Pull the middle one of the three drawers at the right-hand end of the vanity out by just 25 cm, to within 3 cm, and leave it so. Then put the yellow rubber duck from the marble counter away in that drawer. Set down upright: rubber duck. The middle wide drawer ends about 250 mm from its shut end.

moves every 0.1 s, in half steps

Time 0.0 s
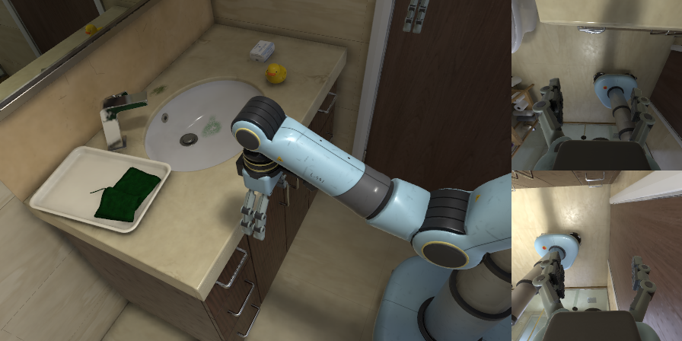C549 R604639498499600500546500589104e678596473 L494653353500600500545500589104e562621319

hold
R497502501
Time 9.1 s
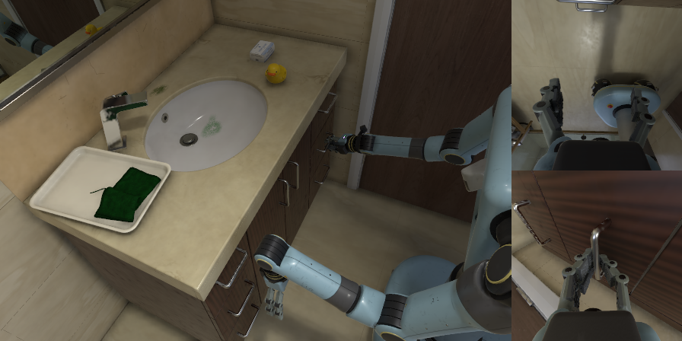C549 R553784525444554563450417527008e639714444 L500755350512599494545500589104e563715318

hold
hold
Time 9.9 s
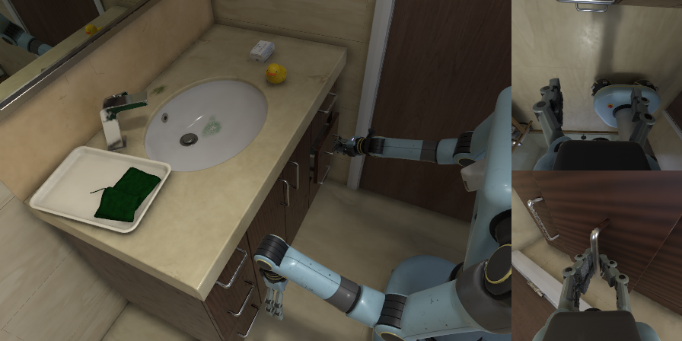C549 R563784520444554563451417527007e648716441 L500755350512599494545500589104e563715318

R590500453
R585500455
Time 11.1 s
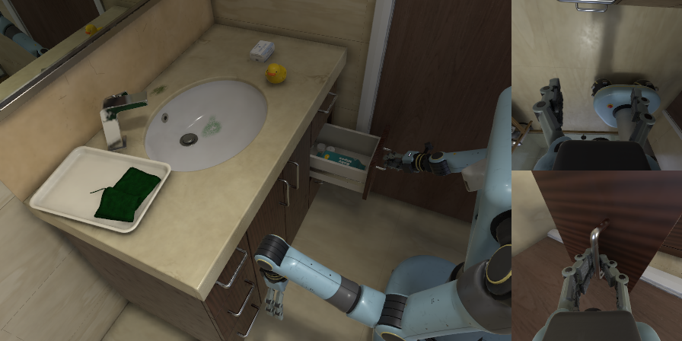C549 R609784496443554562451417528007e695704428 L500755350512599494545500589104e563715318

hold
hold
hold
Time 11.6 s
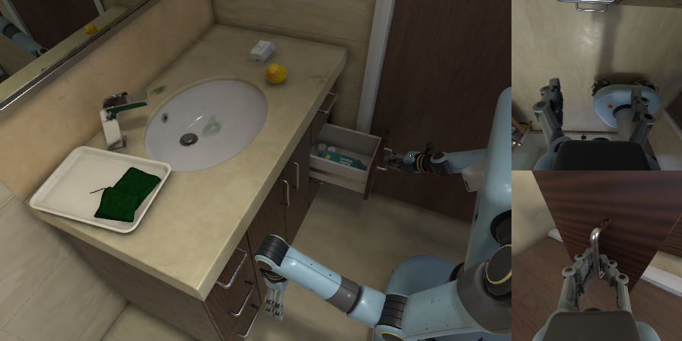C549 R609784496443554562451417527010e696704428 L500755350512599494545500589104e563715318

hold
R503500499
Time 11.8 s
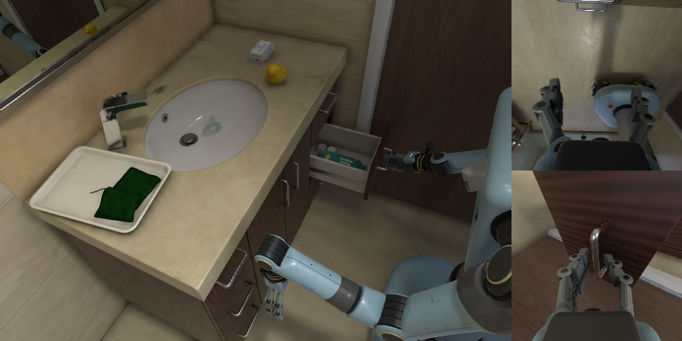C549 R610784495444554563450417526027e696704428 L500755350512599494545500589104e563715318

hold
hold
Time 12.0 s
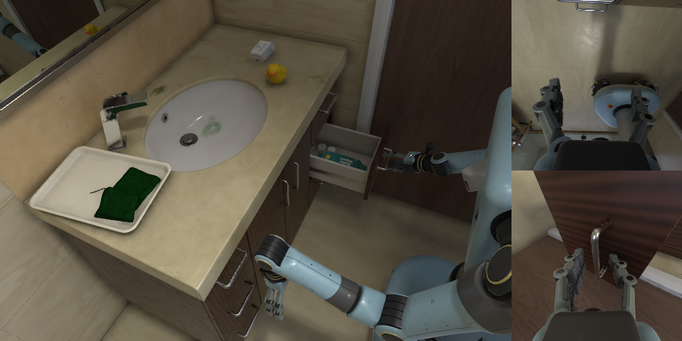C549 R610784495444554563450417526042e696704428 L500755350512599494545500589104e563715318

R506494492
R516484481
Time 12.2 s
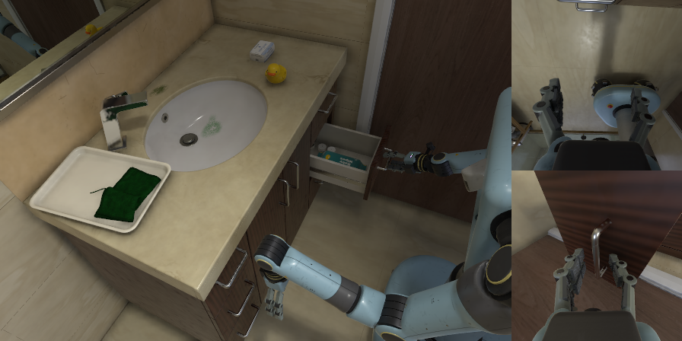C549 R610784495444554563450417526042e697703428 L500755350512599494545500589104e563715318

R526468470
R528450465501502498500
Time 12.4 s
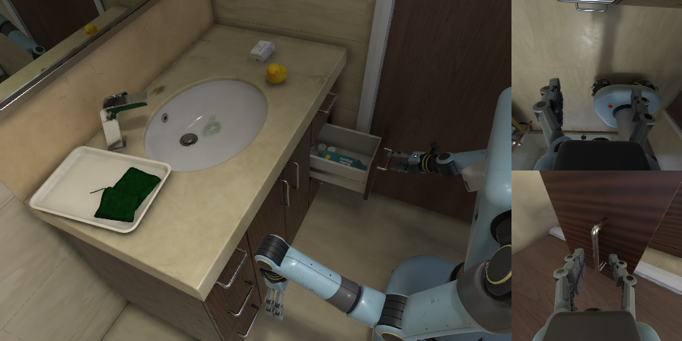C549 R613780491444554563450418526042e700701427 L500755350512599494545500589104e563715318

R515430474502506492500
R489412495501510485500
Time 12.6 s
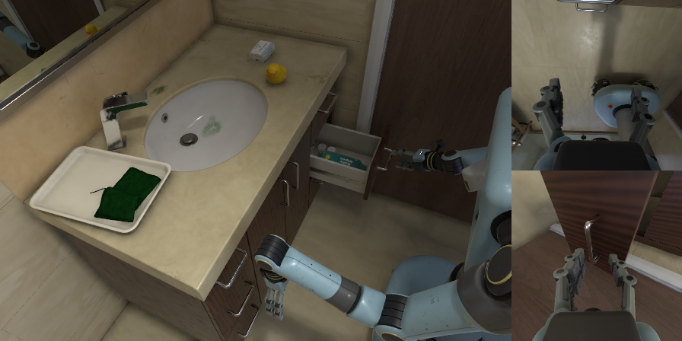C549 R615772489447555565448419527042e705696427 L500755350512599494545500589104e563715318

R462408508496510480500
R445412513493506479500
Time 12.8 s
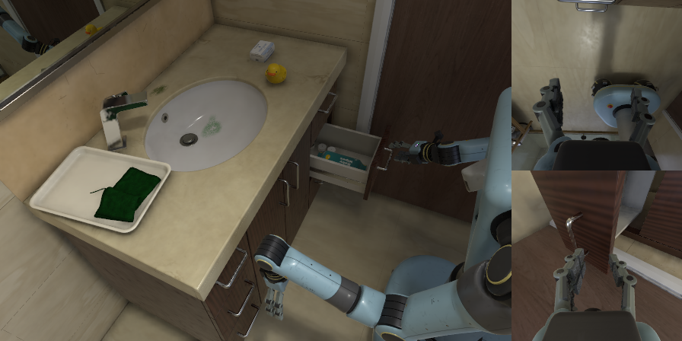C549 R611763490454560565443424530042e706694432 L500755350512599494545500589104e563715318

R435418515489502477500
R426422519487500476500
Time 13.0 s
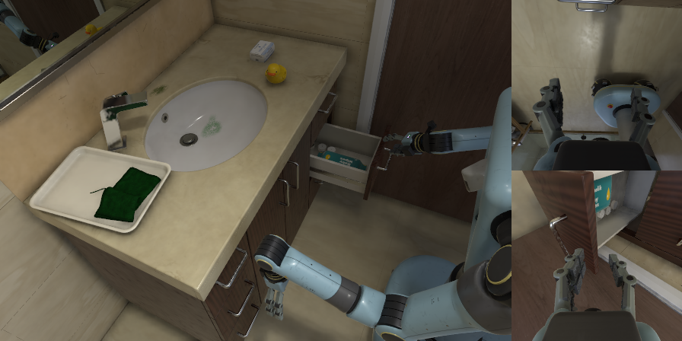C549 R604755492459566563437430533042e703694438 L500755350512599494545500589104e563715318

R424426523485498477500
R422430526486496479500
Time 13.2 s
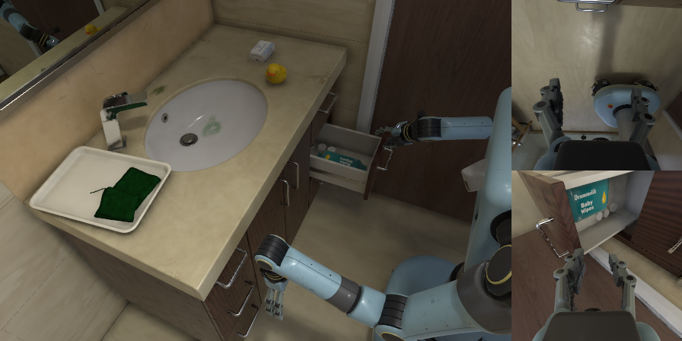C549 R596747494464573559432437536042e697697445 L500755350511599494545500589104e563715318

R425432530485496481510
R424432532484494483500
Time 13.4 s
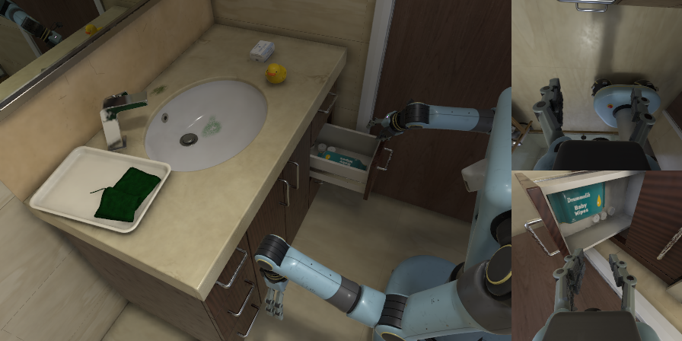C549 R589741497468578554427443539047e688699451 L500755350511599494545500589104e563715318

R429436530484494488532
R437444524485494490500
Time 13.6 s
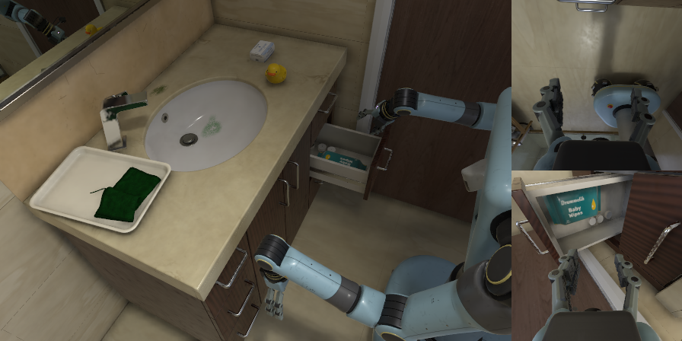C549 R582734500471582549424449540067e678701456 L500755350511599494545500589104e563715318

R450456520487496494524
R464468514492496498500
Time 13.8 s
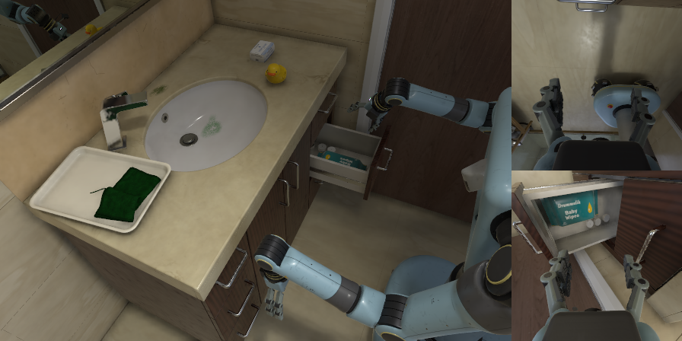C549 R578731502472584546422452541085e669703459 L500755350511599494545500589104e563715318

R480482508496498500500
R492492503
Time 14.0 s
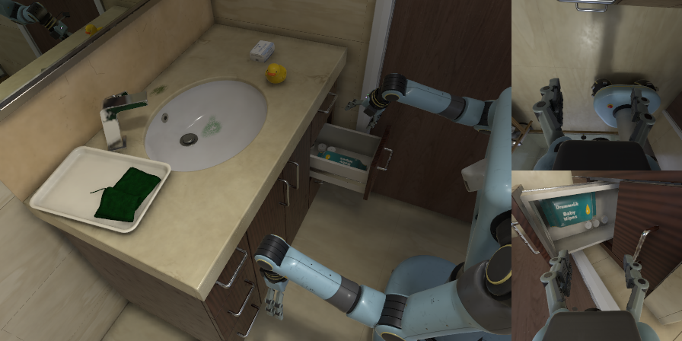C549 R575729503472585544422453541085e666702461 L500755350512599494545500589104e563715318

R497496501500500500500
hold
hold
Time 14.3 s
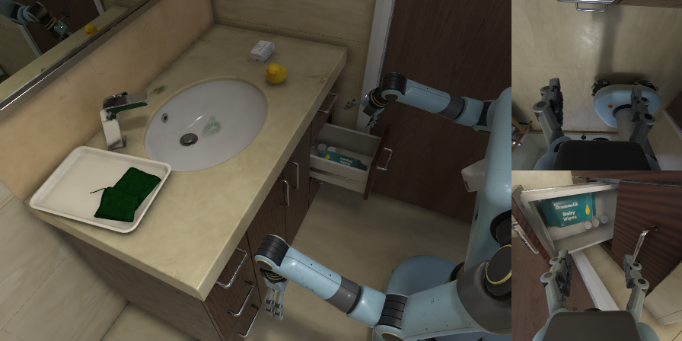C549 R575729503472585544422453541085e665703461 L500755350512599494545500589104e563715318

hold
R495480497498504504500
R487456496496510509500
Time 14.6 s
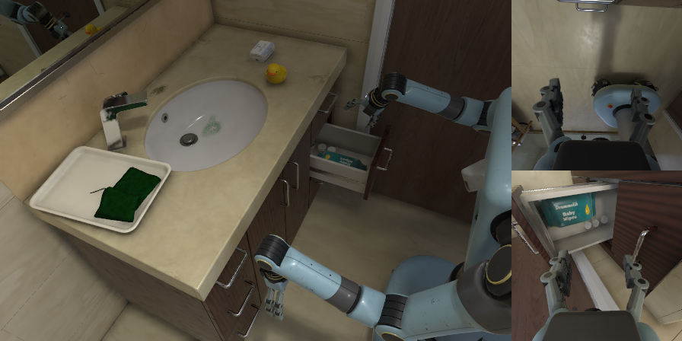C549 R575728503471585544422453542085e665702461 L500755350512599494545500589104e563715318

R474424494493516514500
R466406492491520518500
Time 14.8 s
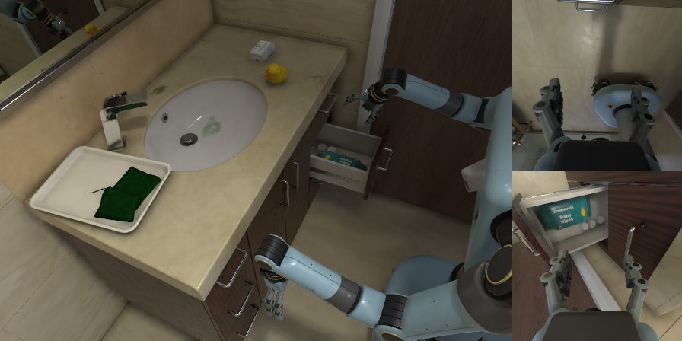C549 R572721502470585543427450547085e663701464 L500755350512599494545500589104e563715318

R462396492488524521500
R460396496485526522500
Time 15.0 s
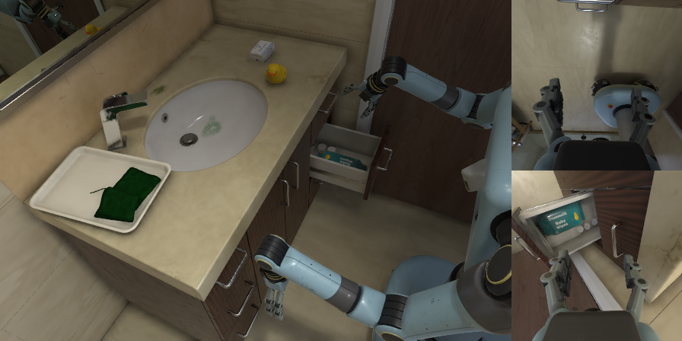C549 R568710501467584542435447554085e657700467 L500755350512599494545500589104e563715318

R454402502484528523500
R450410507482528522500
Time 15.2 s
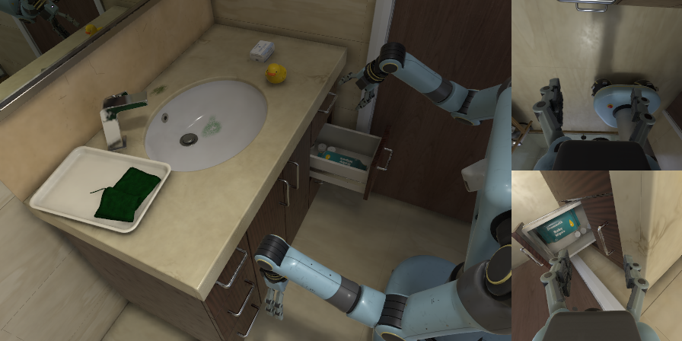C549 R564700501464584541445446563084e649698470 L500755350511599494545500589104e563715318

R445420513480528522500
R437428518480526519500
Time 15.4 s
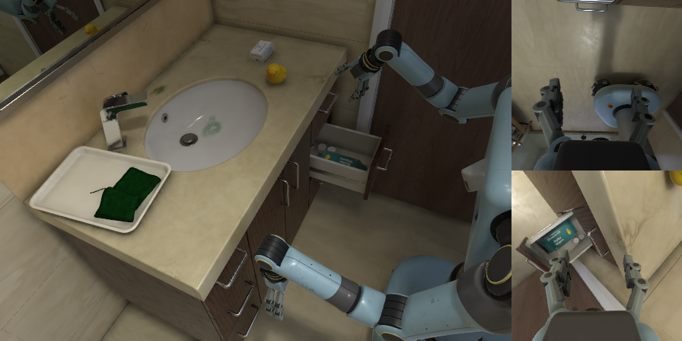C549 R559692502462584538456447572084e640696471 L500755350511599494545500589104e563715318

R429436523478526518500
R421442524476526517500
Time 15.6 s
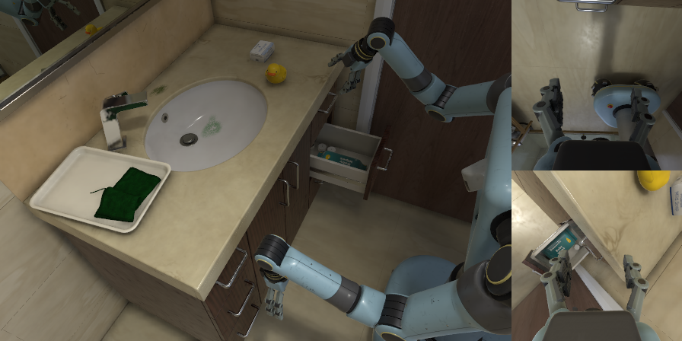C549 R552685505460585535466451580085e629693471 L500755350511599494545500589104e563715318

R415448523475526514500
R406452523474524512500
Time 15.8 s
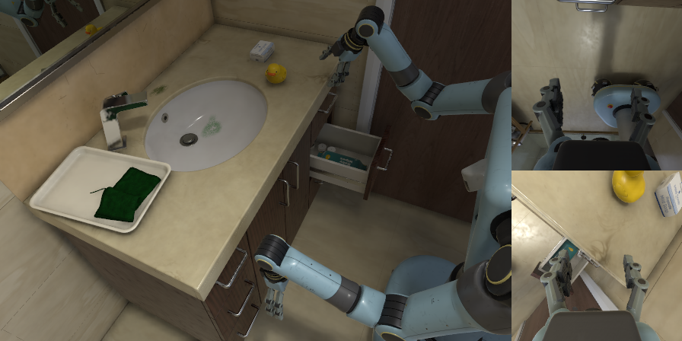C549 R543680507459586531476457587085e617689471 L500755350511599494545500589104e563715318

R401456520473524509500
R399460515473524505500
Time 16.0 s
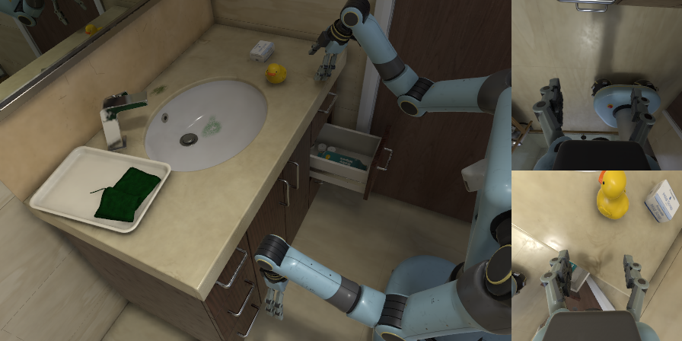C549 R536676509458587526482463591085e606683469 L500755350511599494545500589104e563715318

R398462508474526498500
R403464503474526494500
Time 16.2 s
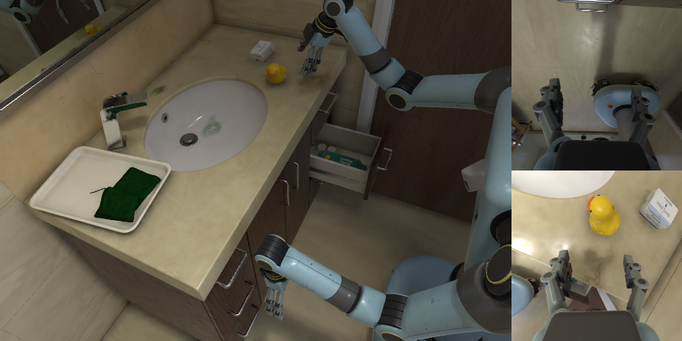C549 R523672510461590520492475597085e595674467 L500755350511599494545500589104e563715318

R420468500479524492500
R441474498484522492500
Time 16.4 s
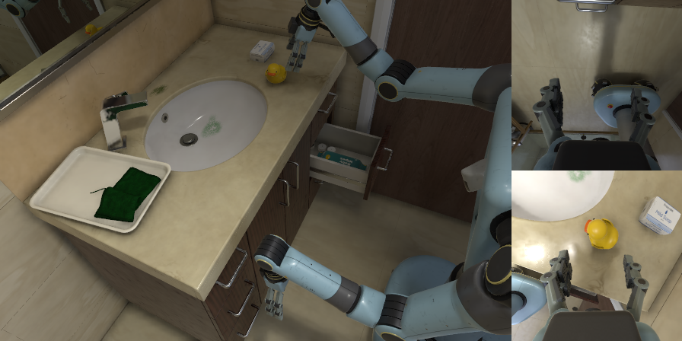C549 R514668510465593515500484599085e586662465 L500755350511599494545500589104e563715318

R462482499490516493500
R476488499494512495500
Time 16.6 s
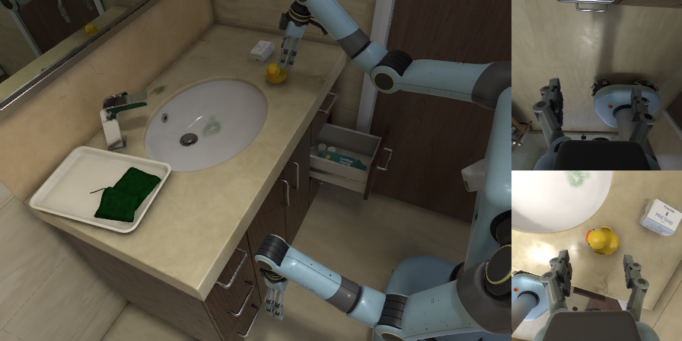C549 R509666510469594512505489599085e582654464 L500755350511599494545500589104e563715318

R490496502
hold
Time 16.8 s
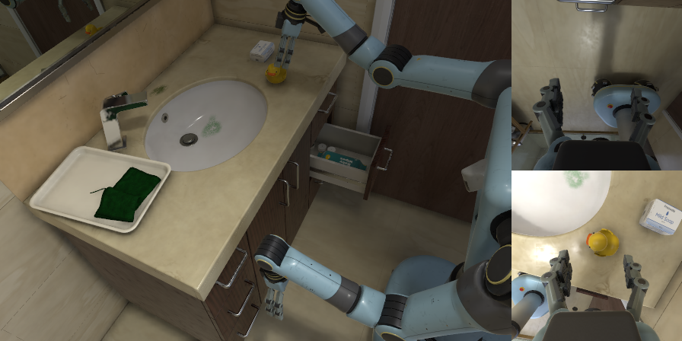C549 R508665510471595512508490599085e581651463 L500755350512599494545500589104e563715318

hold
hold
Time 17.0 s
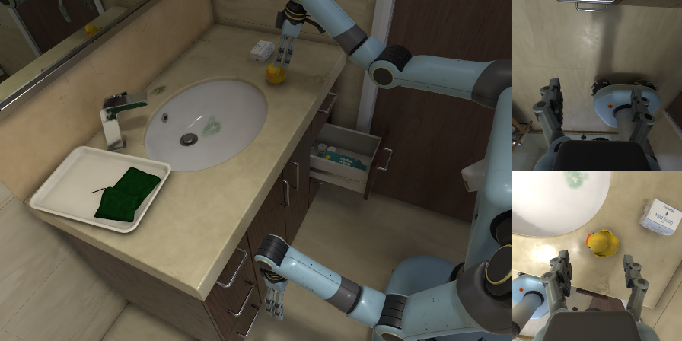C549 R508666510471595512508490599085e581651463 L500755350512599494545500589104e563715318

hold
R495512502500506500497
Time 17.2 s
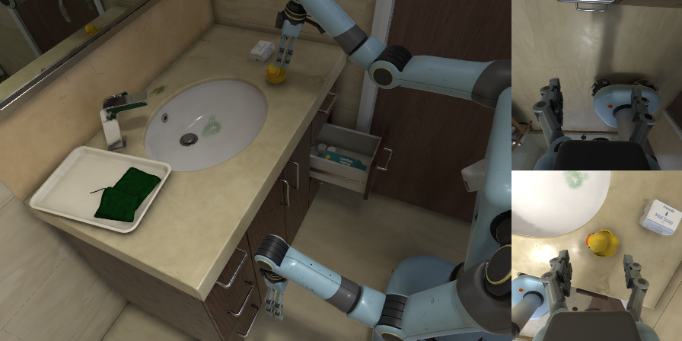C549 R508666510470595512508490599085e581652463 L500755350512599494545500589104e563715318

R489524504497512501489
R484540505497516501500
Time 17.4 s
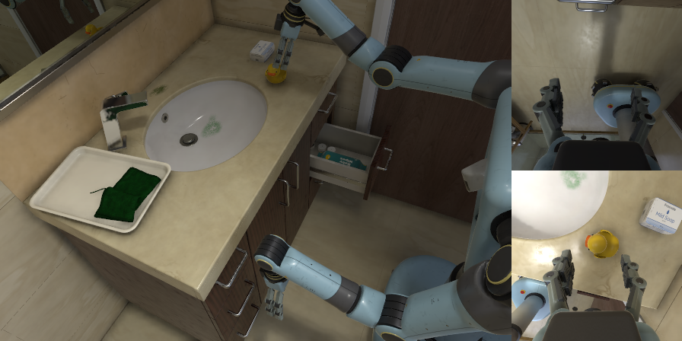C549 R507668510471595513512490599073e581652463 L500755350512599494545500589104e563715318

R483544507499514502494
R483544507499510502500
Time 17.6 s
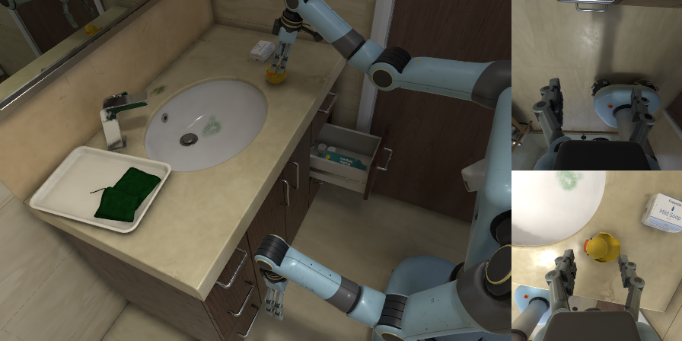C549 R505671511471595514516491598072e580653462 L500755350512599494545500589104e563715318

R486538506499504502495
R491532505500502500500
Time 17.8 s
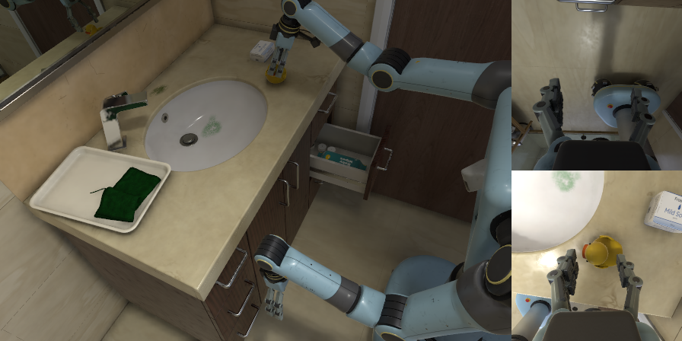C549 R503677512471595514519492598063e580653462 L500755350512599494545500589104e563715318

R495526502
R497514501
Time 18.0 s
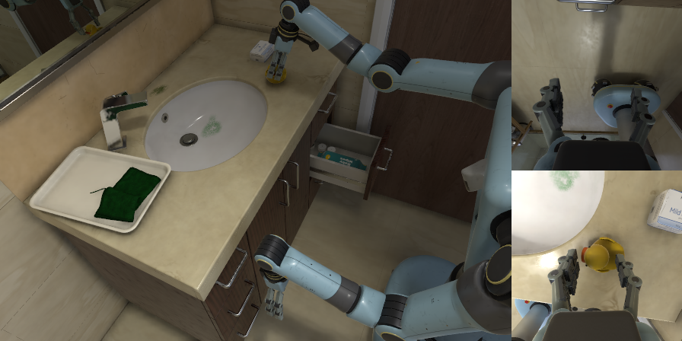C549 R502680512471595514519491598063e580653461 L500755350512599494545500589104e563715318

hold
hold
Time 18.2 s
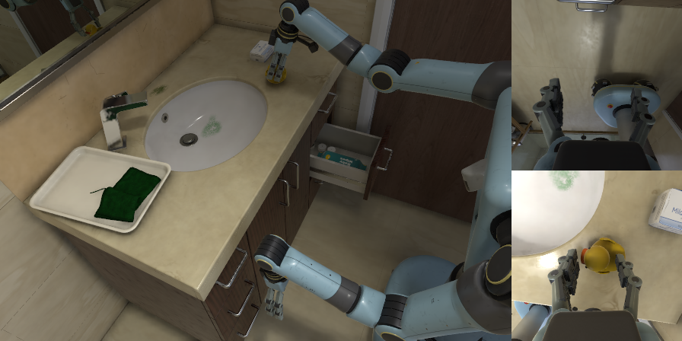C549 R502680512471595514519491598063e580653461 L500755350512599494545500589104e563715318

R500498500500500500460
R500498500500500500460
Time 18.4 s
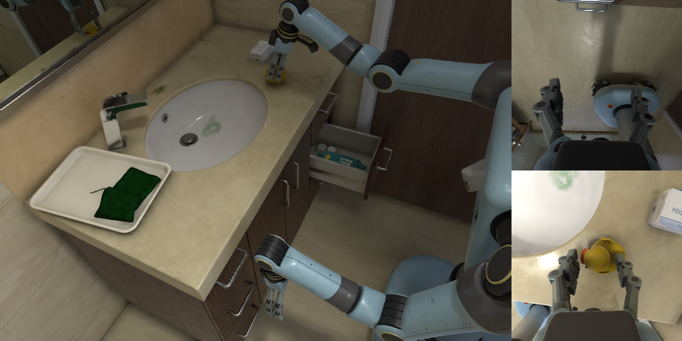C549 R502680512471595514519491598062e580653461 L500755350512599494545500589104e563715318

R500498500500500500460
R502498501500500500460
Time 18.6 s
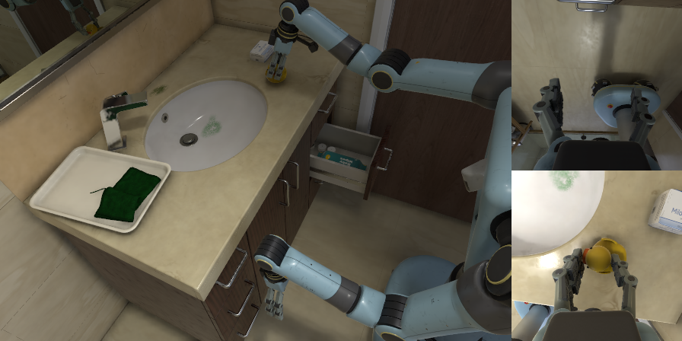C549 R502680512471595514519491598047e580653461 L500755350512599494545500589104e563715318

R502500501500500500490
R502500501500500500490
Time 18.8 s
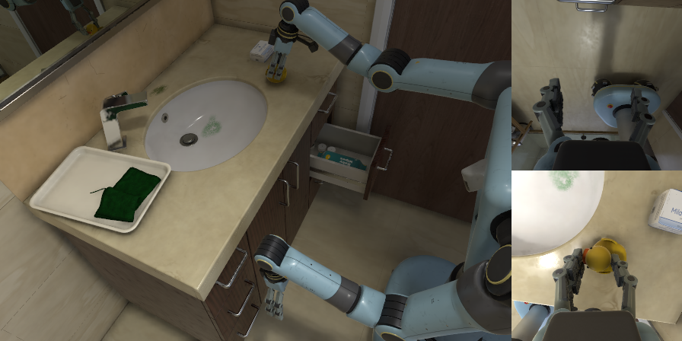C549 R502680513471595514519491598046e580653461 L500755350512599494545500589104e563715318

R503498499500500500490
R506486496
